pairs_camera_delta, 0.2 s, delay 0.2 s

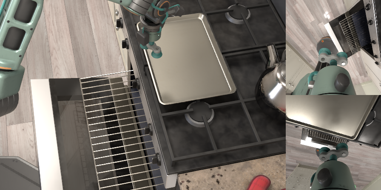R 24 -135 1359, -2 59 81, 69 59 -41, 40. L -366 -374 1412, -2 58 81, 87 41 -27, 40. Camera 2116, 2 -58 -81

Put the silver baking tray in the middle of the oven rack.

R: position x=+11 y=-39 z=+97 rotation rx=+0.4 ry=+6.5 rz=+8.8 | L: position x=+0 y=+0 z=+0
